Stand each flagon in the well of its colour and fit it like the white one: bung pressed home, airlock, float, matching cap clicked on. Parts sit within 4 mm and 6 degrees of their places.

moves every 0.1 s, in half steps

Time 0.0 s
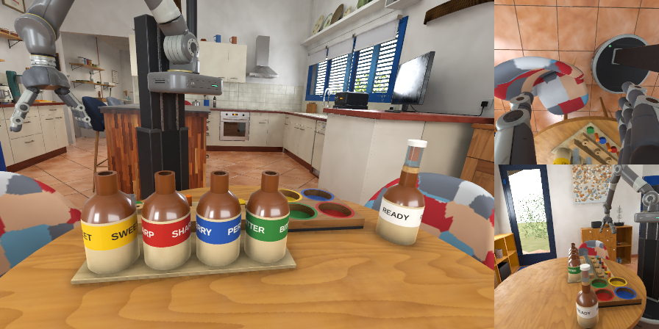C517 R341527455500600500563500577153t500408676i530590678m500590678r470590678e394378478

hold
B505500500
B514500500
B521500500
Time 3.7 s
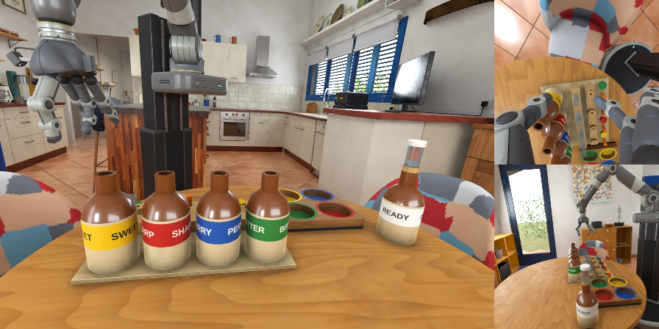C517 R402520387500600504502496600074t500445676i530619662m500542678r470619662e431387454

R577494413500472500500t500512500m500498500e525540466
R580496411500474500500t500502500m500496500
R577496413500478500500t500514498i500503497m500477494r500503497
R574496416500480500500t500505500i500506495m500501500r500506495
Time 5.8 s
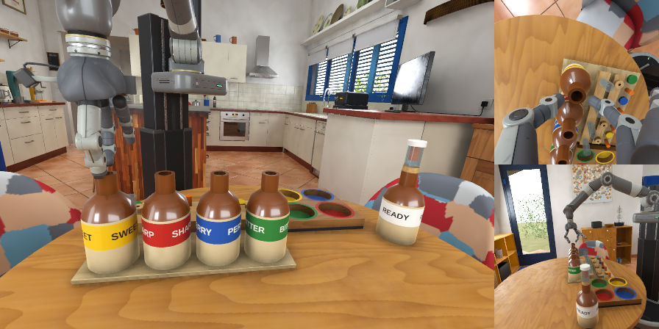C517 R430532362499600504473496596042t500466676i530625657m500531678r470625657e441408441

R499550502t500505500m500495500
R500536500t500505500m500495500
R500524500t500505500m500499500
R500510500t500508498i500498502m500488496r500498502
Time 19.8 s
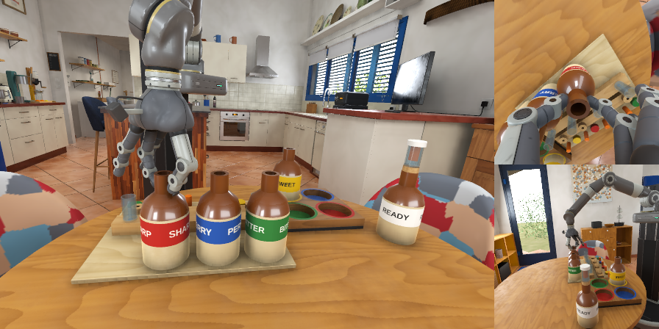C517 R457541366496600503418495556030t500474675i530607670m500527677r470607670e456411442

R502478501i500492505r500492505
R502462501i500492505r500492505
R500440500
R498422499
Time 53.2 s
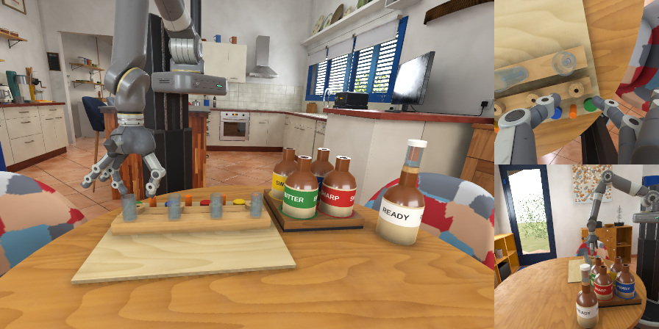C517 R424563408500600500401500517057t500459676i530625657m500539678r470622659e426402445

hold
hold
hold
R500522500t500505500m500495500r500502498
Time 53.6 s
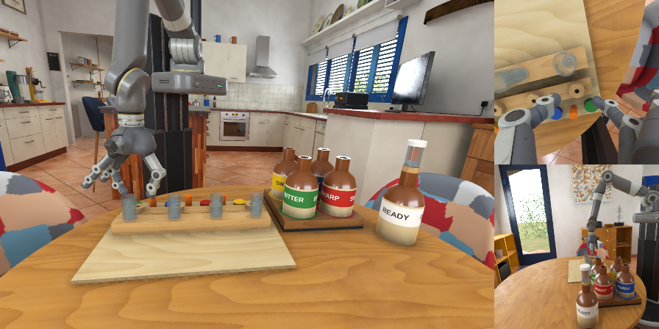C517 R424563408500600500401500517057t500459676i530625657m500539678r470622659e426402444

R500544500
R502546499t500506500m500495500
R501534498t500506500m500495500r500503497
R500520500t500506500m500495500
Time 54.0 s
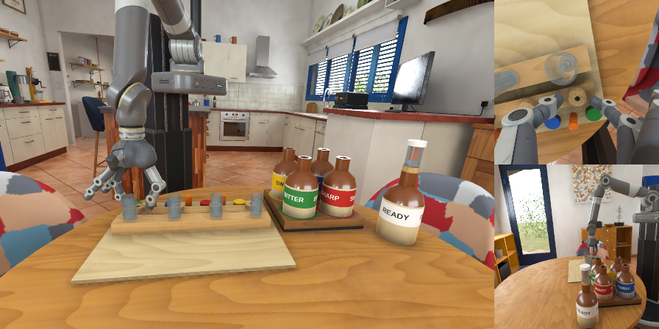C517 R425572408500600500401500517045t500465676i530625657m500533678r470621660e426410440

R500512500t500506500m500495500
Rt500506500m500495500
Rt500506500m500495500
Rt500506500m500495500
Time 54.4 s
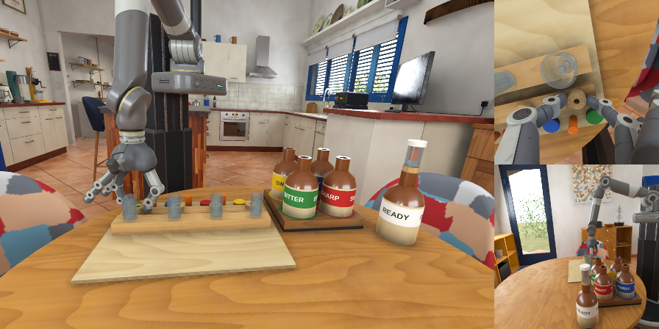C517 R425574408500600500401500517033t500471676i530625657m500527678r470621660e426411440

Rt500506500m500495500
Rt500507497i500497502m500489496r500502498
Rt500514494i500493506m500477491r500499501
Rt500520491i500493506m500468485r500495504
R500496500t500520492i500492506m500469487r500493505
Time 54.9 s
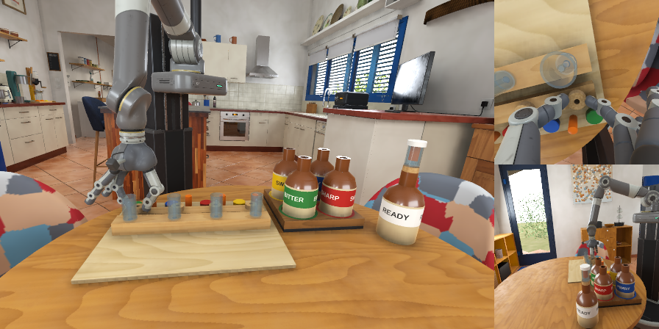C517 R425574408500600500401500517028t500474676i530620660m500525678r470619662e426411440

R502480501t500520493i500492506m500468487r500492506
R504460501i500492506r500492505
R513440504500498500500i500492505r500492505
R531430509i500492505r500493504
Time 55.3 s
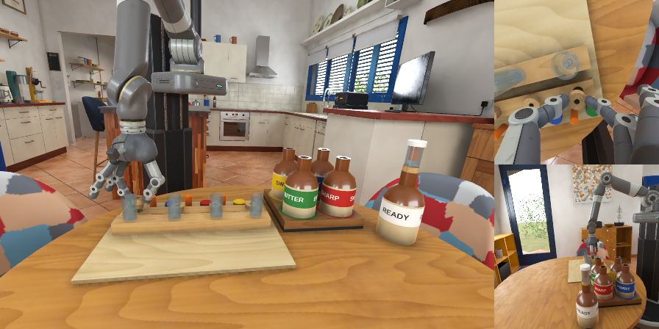C517 R426566408500600500401500516027t500475675i530610668m500525678r470608670e428404443

R558428516500496500500i500492505r500493504
R583432523502496501500i500492505r500493504
R598440528502496501500i500492504r500494503e564448538
R604450530500494500500
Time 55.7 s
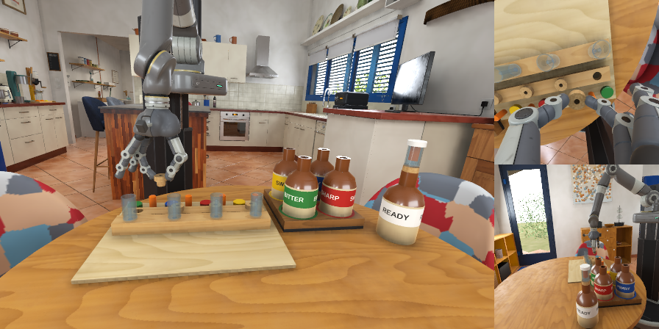C517 R440552412500600500401500514027t500475675i530601674m500525678r470601674e440390452

R606458530500494500500t500520492r500497501
R608460531502494501500i500497501r500497501
R608462531502494501500r500497501
R606462530501494498500
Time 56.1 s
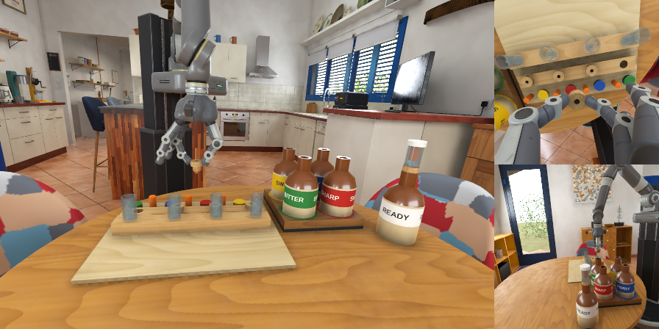C517 R467541420499600500400499509027t500475675i530595676m500525678r470596676e456383461

R608462529501492498500
R608462529500492500500e546482541
R610462532502492501500e542484540
R608462531502492499500
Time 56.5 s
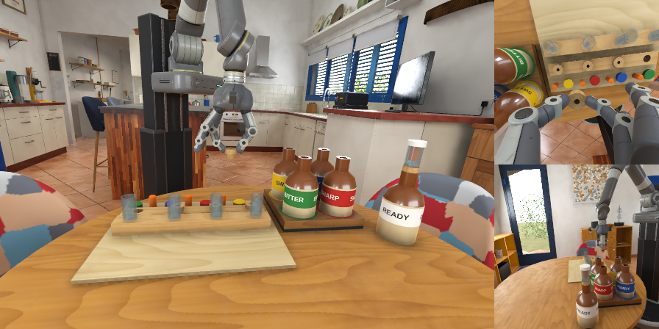C517 R491533427499600500400499503027t500475675i530595676m500525678r470595676e467378471

R608464531501494498500
R608464529500494500500
R610468532500492500500
R610474532500492500500
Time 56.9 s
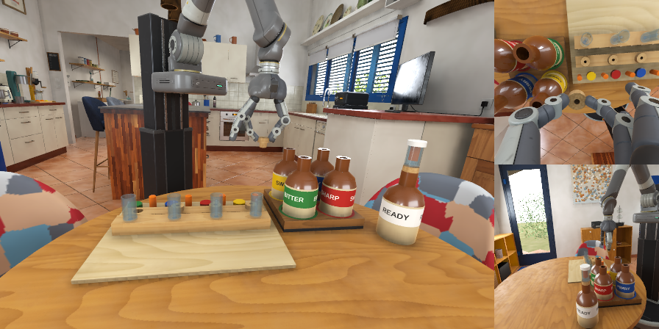C517 R516525434500600500400500498027t500475675i530595676m500525678r470595676e477377480

R610478532501494498500
R611480532501494498500e538514518
R614482531500494500500e543520515
R614486531500496500500
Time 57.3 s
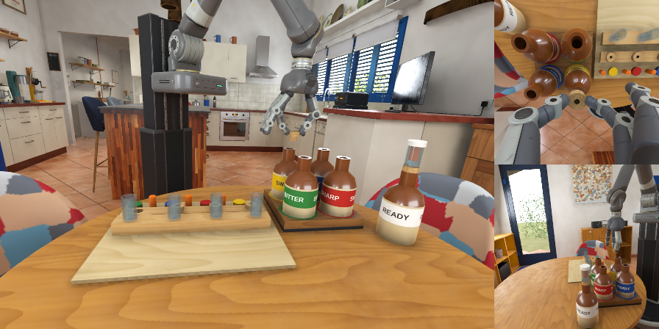C517 R541520441499600500400499493027t500475675i530595676m500525678r470595676e487381485

R610492532501496498500
R600494529501496498500
R577496522
R552500516
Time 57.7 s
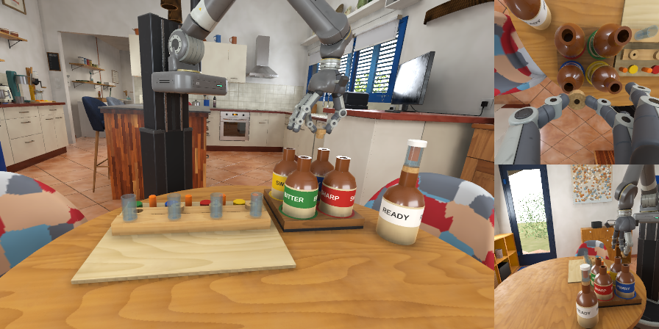C517 R563518447499600500400499491027t500475675i530595676m500525678r470595676e498388489

R525500508
hold
hold
hold
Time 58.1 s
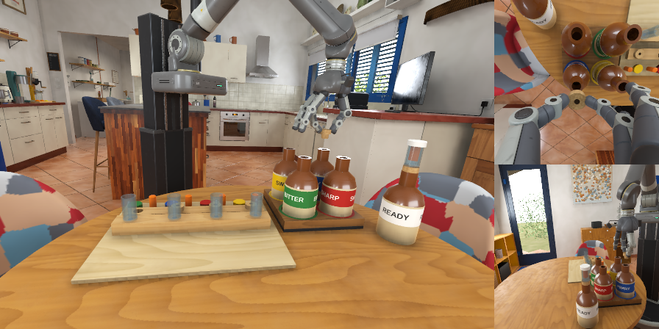C517 R566518448500600500400500491027t500475675i530595676m500525678r470595676e499389489

R500500500
hold
hold
R501518496
R502536492499498502500
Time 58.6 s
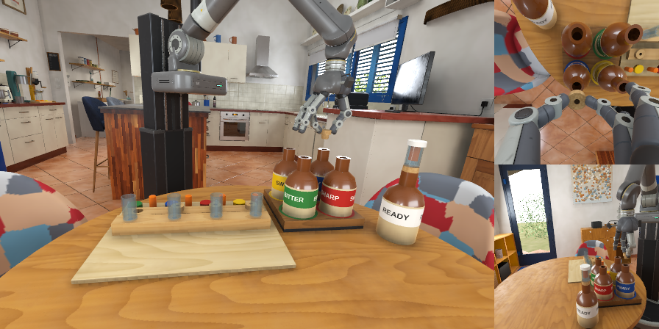C517 R566520448500600500400500491027t500475675i530595676m500525678r470595676e500390489

R502540494
R503534497
R500526500
R500520500
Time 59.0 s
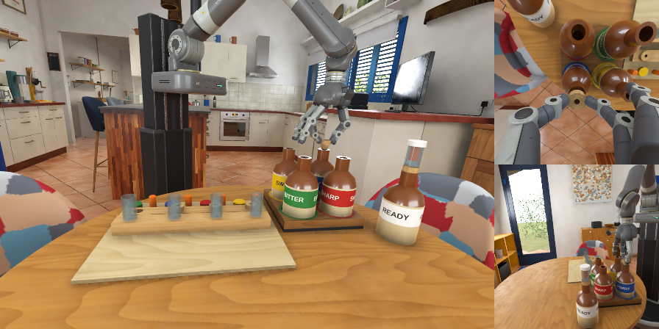C517 R566528447499600500401499490027t500475675i530595676m500525678r470595676e503395487

R500516500
R500512500
R499512502
hold
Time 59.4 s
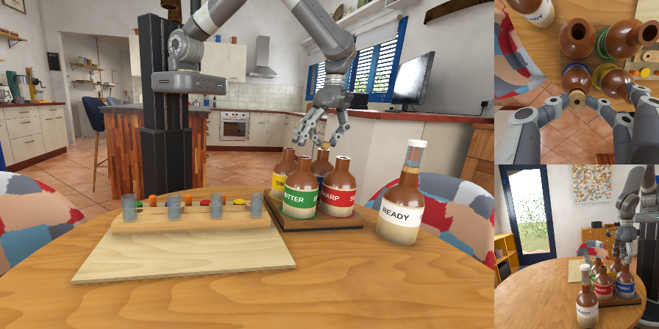C517 R566529447499600500401499490027t500475675i530595676m500525677r470595676e504395487

hold
Rt500514495m500475491
Rt500505499m500491498
Rt500499500m500501500
Rt500498500m500502500
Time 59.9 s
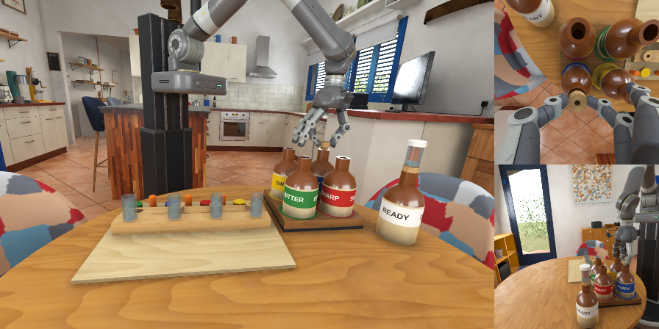C517 R566530447499600500401499490030t500474675i530595676m500527678r470595676e504396487

Rt500497500m500502500
Rt500496500m500503500
Rt500492500i500514493m500506500r500514493
Rt500494500i500520489m500504500r500520489
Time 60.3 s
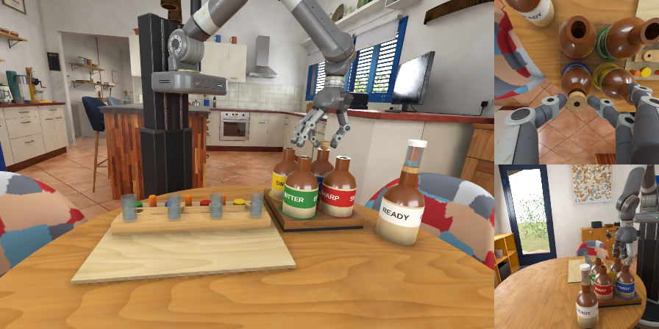C517 R566530447499600500401499490040t500468675i530602673m500532678r470602673e504396487

Ri500522486r500522486
Ri500515489r500515489
Rt500499500i500511492r500510492
Ri500507495r500506495
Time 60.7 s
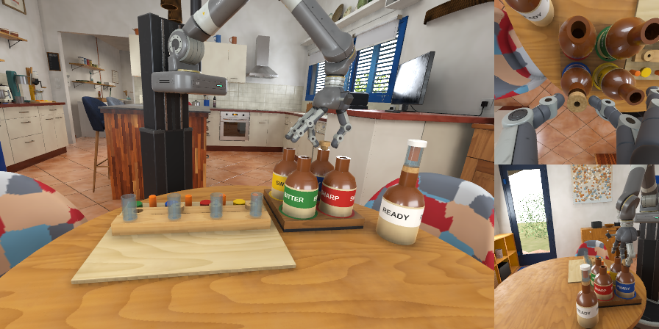C517 R566530447499600500401499490044t500466675i530622659m500532678r470622660e504396487

Rr500504497
Ri500501499
Ri500501499r500501499
R500498500t500503500i500502498m500496500
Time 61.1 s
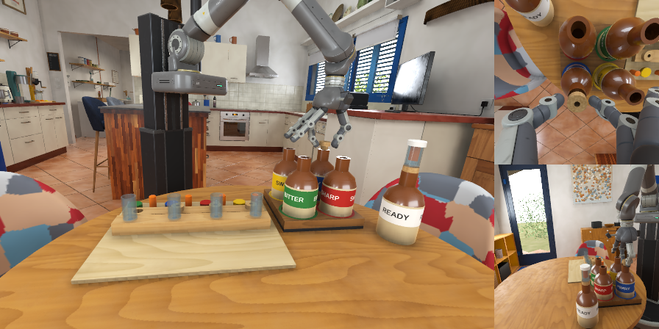C517 R566530447499600500401499490044t500465675i530623659m500532678r470624657e504396487

R500482500t500504500m500495500e490490497
R498466499501500498500m500495500
R494468498499500496500t500504500m500495500
R495480503500500492500t500504500m500495500
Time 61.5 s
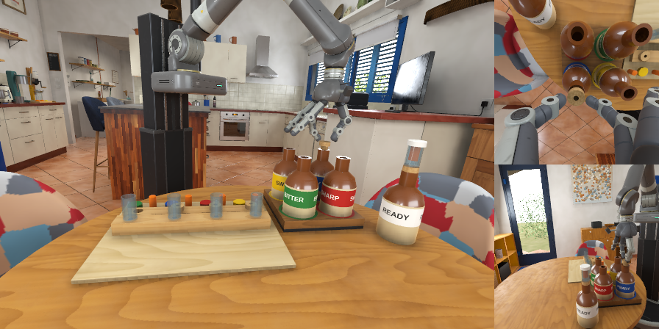C517 R566524447502600500401502490033t500470675i530622659m500526678r470624657e501392487

R497492503500500492500m500495500
R496496501502500494500t500504500m500495500
R496500501501500496500t500504500m500495500
Rm500495500
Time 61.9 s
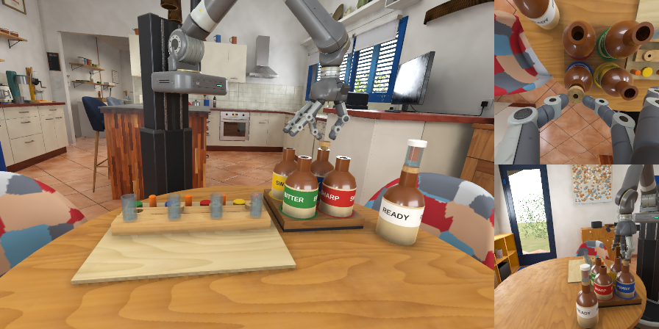C517 R565524448506600500401506490023t500474675i530622659m500520678r470624657e498389486

Rt500504501m500495500
R500500500t500504501m500495500
Rt500504500m500495500
Rt500505500m500495500
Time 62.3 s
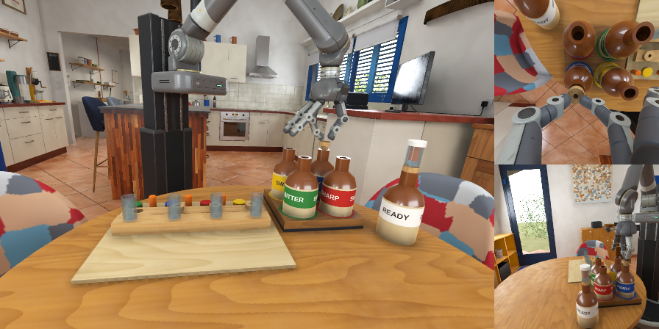C517 R565524448506600500401506490013t500478676i530622659m500514678r470624657e498389486

R500502500t500505500m500495500
Rt500505500m500495500
R500504500t500505500m500495500
R500504500t500505500m500496500
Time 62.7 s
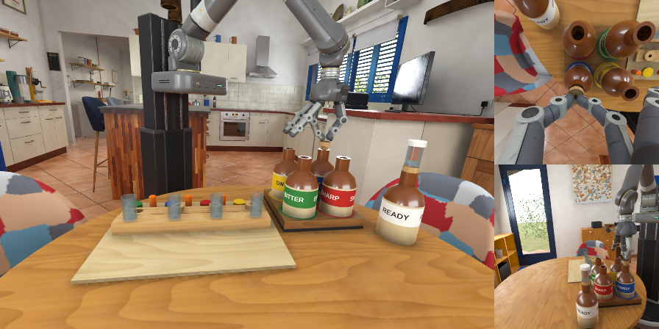C517 R565525448506600500401506490002t500484676i530622659m500509678r470624657e498390486

R500504500t500505500m500497500
R500504500t500505500
R500508500t500505500
R500510500t500504498i500502498m500494497r500499501
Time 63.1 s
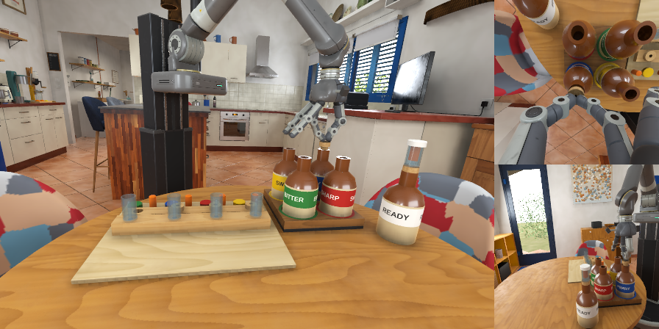C517 R565525448506600500401506490000t500488676i530622659m500508678r470624657e498390485

R500516500t500507497i500499500m500488495r500495504
R499522502t500517491i500497502m500473485r500493506
R499528502t500526485i500495504m500462475r500492506
R500530500t500527485i500495504m500461475r500492506
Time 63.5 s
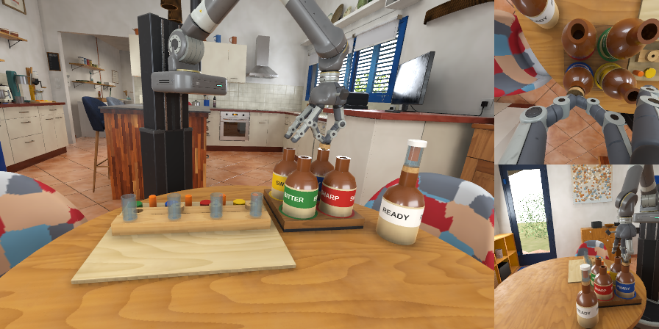C517 R565527448507600500401507490000t500489675i530614666m500505676r470617663e499391485

R496534501i500496503m500462476r500492506
R496540501i500497502r500492505
R496542501i500497502r500492505
Rr500492505
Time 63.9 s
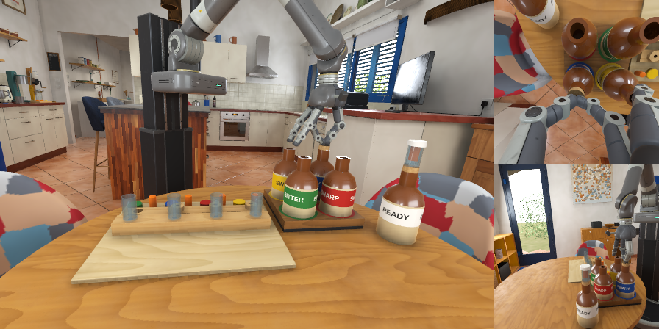C517 R565529448508600500401508490000t500490674i530607671m500506676r470607670e499392484

Rr500492505
Ri500501499r500492505
R498530501t500524487i500503498m500462476r500493503
R498510501t500512493i500505496m500477487r500503498
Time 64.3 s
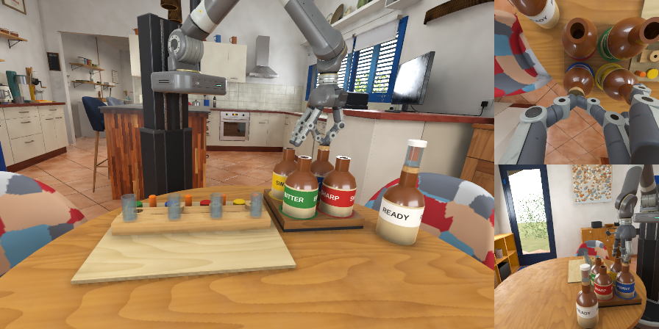C517 R565529448508600500401507490000t500489674i530605672m500505676r470598675e499392484

R492486500t500488500i500510493m500508499r500516490
R469466491t500472502i500515489m500531502r500524485
R439454481t500472501m500533502r500519487
R410468472t500479501i500509493r500512491
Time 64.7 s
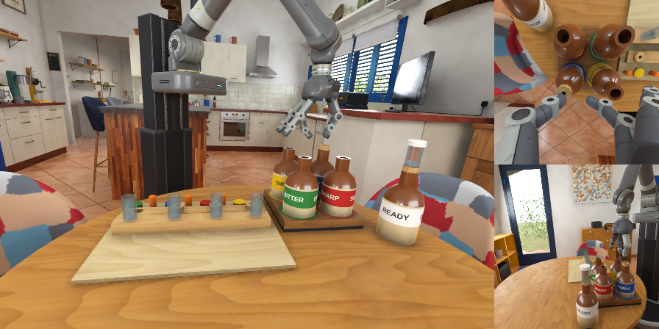C517 R555522445506600500401506490044t500466676i530619662m500532678r470622660e494386485

R395486466501500502500i500505496m500511500e441464482
R392502463i500505495e443474476
R392510465e451480476
R391520466501502502500i500505496r500502498e458488474
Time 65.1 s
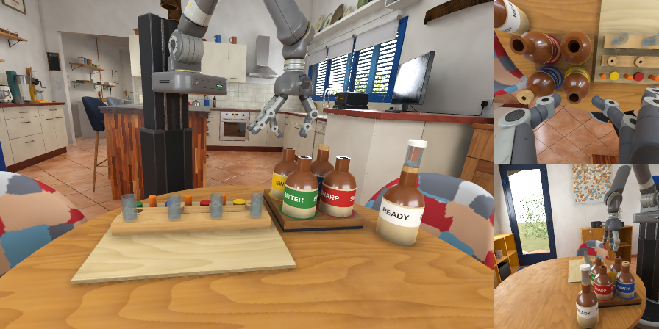C517 R531522437506600501401506490056t500459676i530620661m500539678r470623658e481379481

R395530468501502504500i500503497e461496471
R395538466499500504500i500504496
R397542466
R399546469499500502500
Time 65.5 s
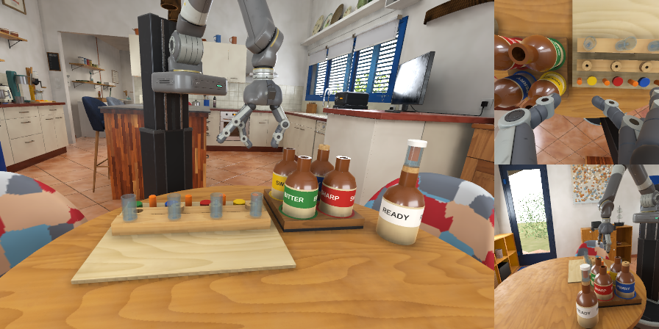C517 R508531429504600500401504490056t500459676i530624657m500539678r470623659e472379474

R401550469501500504500
R403554468
R404556471499500502500
R403554470
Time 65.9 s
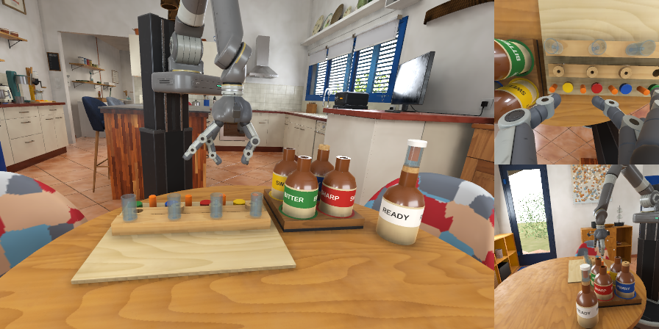C517 R486543423502600501401502490056t500459676i530625657m500539678r470623659e465385463

R405554469499500502500e455534449
R405556469499500504500e453538450
R405556469
R408552472
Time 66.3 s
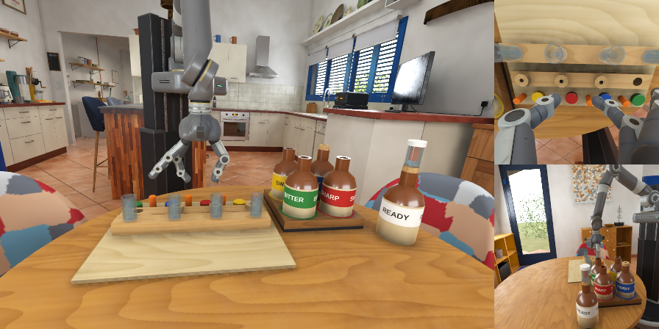C517 R464556416501600501401501490056t500459676i530625657m500539678r470623659e454394451

R416546474
R435536480
R454526486
R477512493
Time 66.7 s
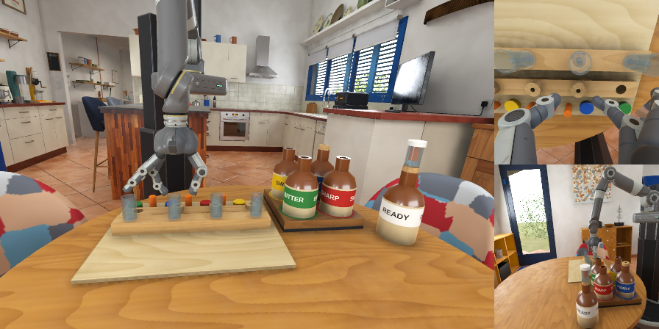C517 R451563411501600501401501490056t500459676i530625657m500539678r470623659e443401445

hold
hold
hold
R500500500499500502500
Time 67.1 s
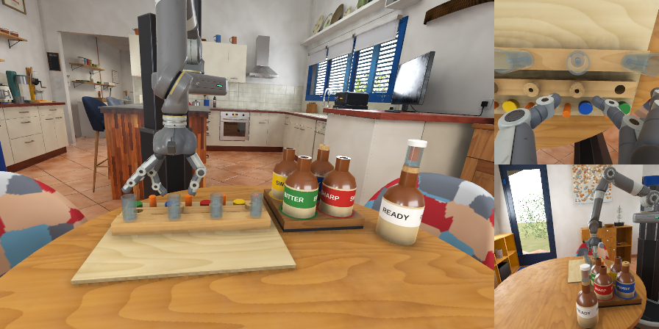C517 R451563412500600500400500490056t500459676i530625657m500539678r470623659e443401445

hold
hold
hold
R500522500t500504500m500496500r500502498
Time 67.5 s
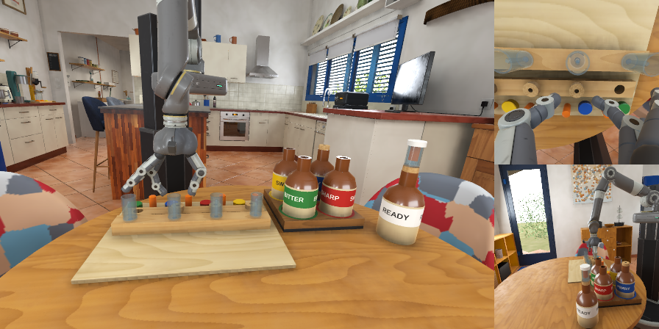C517 R451564411500600500401500490056t500459676i530625657m500539678r470623659e444401445

R500544500t500505500
R500546500t500505500m500495500
R500534500t500505500m500495500
R499522502t500505500m500496500
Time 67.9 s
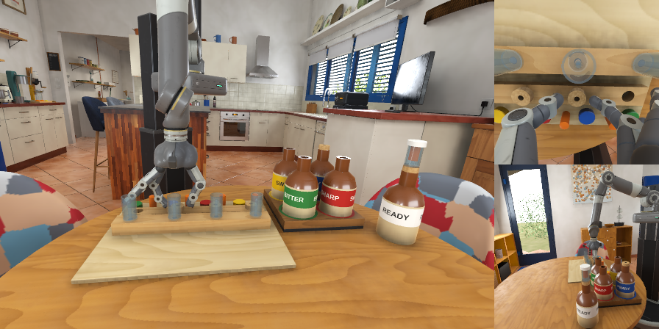C517 R451573412500600500401500490045t500465676i530625657m500533678r470622659e445409441

R500512500t500505500m500496500
R500506500t500505500m500496500
Rt500505500m500496500
Rt500505500m500496500
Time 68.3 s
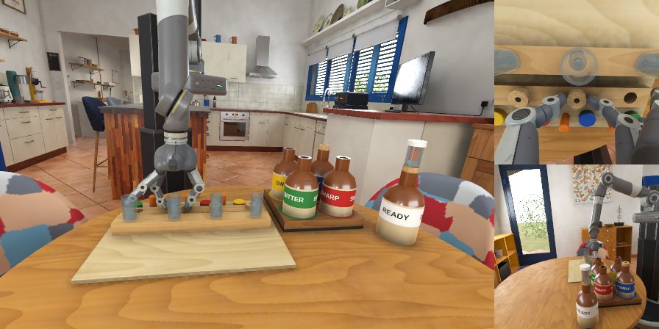C517 R451574412500600500401500490035t500470676i530625657m500528678r470622659e446410440

Rt500505500m500496500
Rt500503499i500499501m500496499
Rt500510497i500495505m500484495r500499500
Rt500518493i500493506m500472489r500496503
R500496500t500520492i500493506m500469487r500493506
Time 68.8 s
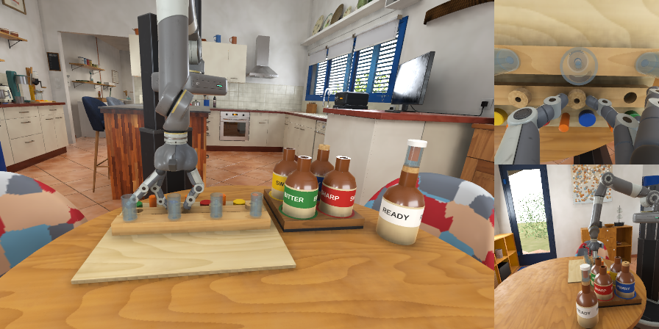C517 R451574412500600500401500490030t500473675i530620661m500526677r470616665e446410440

R500478500t500521492i500492506m500469487r500494504
R502458499i500492506r500495503
R515440500i500492506r500496503
R530428503i500492505r500492505
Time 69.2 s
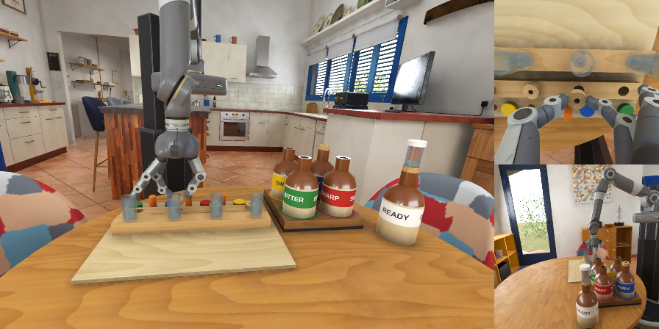C517 R453563412500600500400500490030t500473675i530611668m500526677r470610669e446403444

R558422503i500492505e525440541
R580424504i500493504r500497502
R597430505i500493504r500497501
R605440507
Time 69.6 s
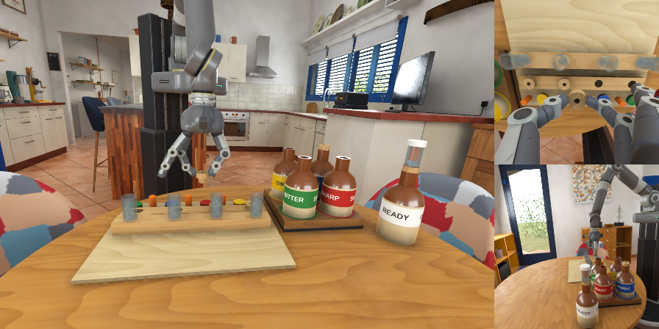C517 R472547413500600500400500490030t500473675i530602673m500526677r470603673e455391454

R607446506i500495502
R607450506r500495502
R607450506i500497501r500494503
R610450504i500496501r500494503
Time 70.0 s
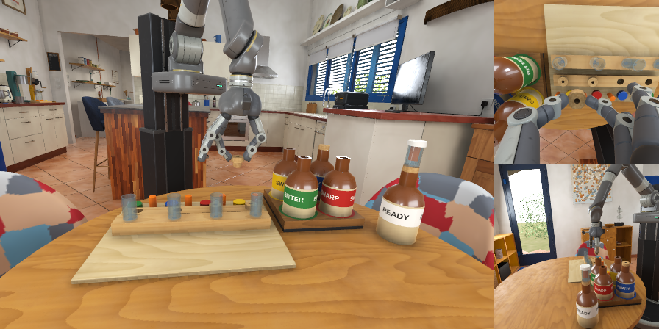C517 R496535414500600500400500490030t500473675i530597675m500526677r470597675e467386463

R609450506
R609452506e536496526
R611454505
R611458505
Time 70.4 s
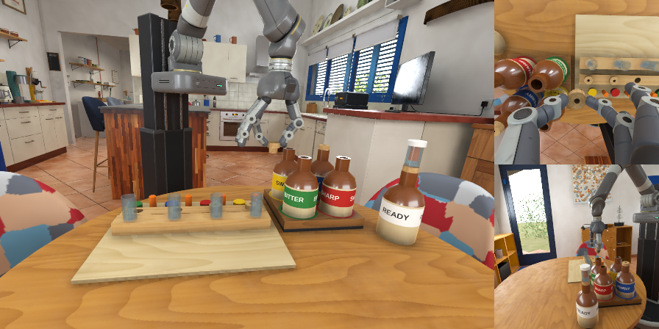C517 R521524415500600500400500490030t500473675i530594676m500526677r470595676e477385470

R613466506
R615472506
R617478507
R617484507
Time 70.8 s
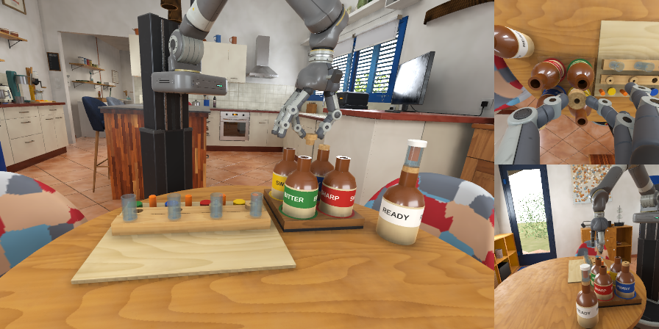C517 R547518417499600500400499490030t500473675i530594676m500526677r470595676e489391473

R613492506
R605500505e547556498
R580504504
R556504503
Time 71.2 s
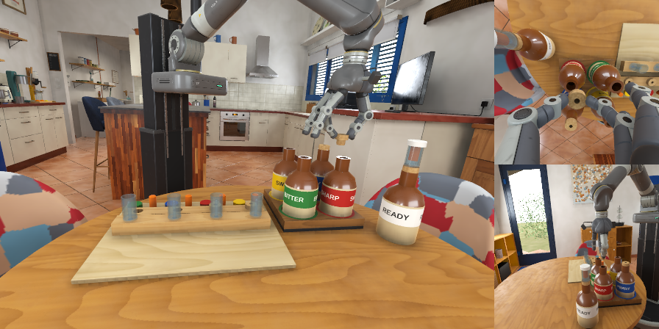C517 R568518418499600500401499490030t500473675i530594676m500526677r470595676e500403473

R527502502
R508500500
hold
hold
